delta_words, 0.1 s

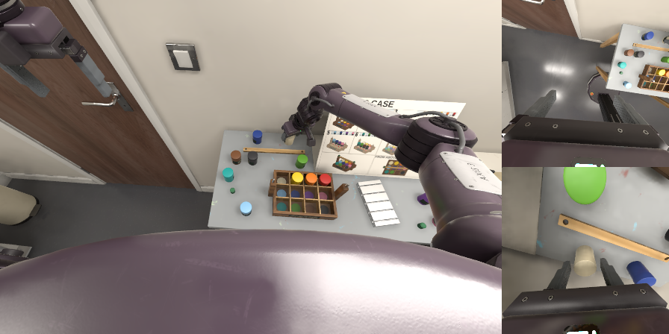R 169 680 508, -11 96 25, -92 0 -39, 56. L -333 257 300, 0 100 0, 100 0 0, 110. Base. Head 0 62. Camera 730, 0 89 47, 100 0 0

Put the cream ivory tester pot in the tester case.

R up 1 away 1 tipaway 0 L right 0 B500500500 E500500
